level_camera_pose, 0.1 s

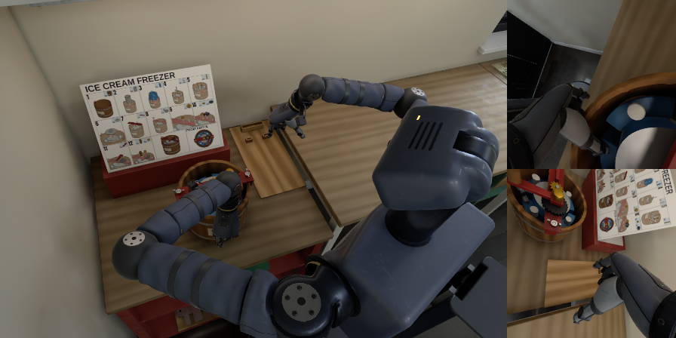R 155 781 772, 29 95 7, -93 27 24, 68, tips 15 -10 124, 15 102 125, 6 44 74, -10 40 66, -21 39 60. L -34 939 504, 12 91 40, 17 -42 89, 69, tips 15 10 122, 15 -104 124, 6 -44 74, -9 -40 66, -21 -39 60. Base. Camera 1063, 5 78 62, 100 -6 0
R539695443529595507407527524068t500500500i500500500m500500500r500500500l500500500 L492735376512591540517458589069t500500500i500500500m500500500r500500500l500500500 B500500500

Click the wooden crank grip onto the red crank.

Rt499501500i500501500r500500499 L492736375512591539518459589054t497496500i500501501m500500501
